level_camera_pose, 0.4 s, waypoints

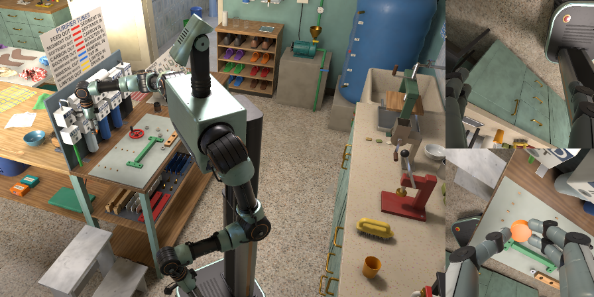R -673 1044 1476, -1 100 0, -28 0 96, 20, tips 0 -19 146, 12 18 146, -12 18 147. L -95 1216 673, 40 92 1, -38 16 91, 126, tips 0 75 145, 12 -74 147, -12 -74 147. Base. Camera 1293, -1 62 78, 100 1 0
R332761619499600500472500596020t500500500i500500500m500500500 L476804418540592501462516591126t500500500i500500500m500500500 B500500500

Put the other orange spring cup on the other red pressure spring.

R332760619499600500472500596005t500505498i500497499m500495498 L477804418540592501462516591126 B464457436
